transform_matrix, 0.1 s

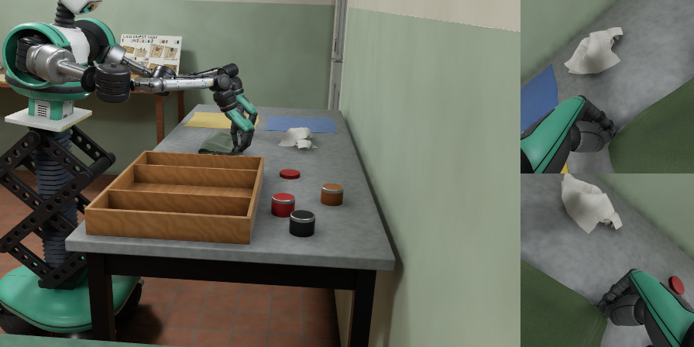R 651 -111 860, -23 5 -97, 97 1 -23, 0, tips 15 46 123, 20 54 126, 3 50 126, -13 49 122, -28 51 110. L 640 106 859, -24 -7 -97, -97 -1 24, 0, tips 15 -47 123, 24 -51 126, 4 -48 124, -12 -49 122, -28 -51 109. Base. Camera 841 -1762 1325, -6 95 -32, 100 8 3
right matrix: 0.005 0.972 -0.233 0.651 0.999 0.006 0.047 -0.111 0.047 -0.233 -0.971 0.860; gripper: 0.000; thumb: 0.015 0.046 0.123; index: 0.020 0.054 0.126; middle: 0.003 0.050 0.126; ring: -0.013 0.049 0.122; little: -0.028 0.051 0.110
left matrix: 0.021 -0.970 -0.241 0.640 -0.998 -0.005 -0.068 0.106 0.065 0.242 -0.968 0.859; gripper: 0.000; thumb: 0.015 -0.047 0.123; index: 0.024 -0.051 0.126; middle: 0.004 -0.048 0.124; ring: -0.012 -0.049 0.122; little: -0.028 -0.051 0.109
base: 0.000 0.000 0.000

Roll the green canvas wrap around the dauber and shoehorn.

right matrix: 0.005 0.972 -0.233 0.651 0.999 0.006 0.047 -0.112 0.047 -0.233 -0.971 0.860; gripper: 0.016; thumb: 0.015 0.029 0.124; index: 0.021 0.066 0.125; middle: 0.004 0.064 0.126; ring: -0.013 0.067 0.123; little: -0.028 0.069 0.110
left matrix: 0.022 -0.970 -0.241 0.640 -0.998 -0.005 -0.068 0.106 0.064 0.242 -0.968 0.859; gripper: 0.015; thumb: 0.016 -0.030 0.124; index: 0.022 -0.064 0.126; middle: 0.004 -0.065 0.125; ring: -0.012 -0.062 0.122; little: -0.029 -0.068 0.110
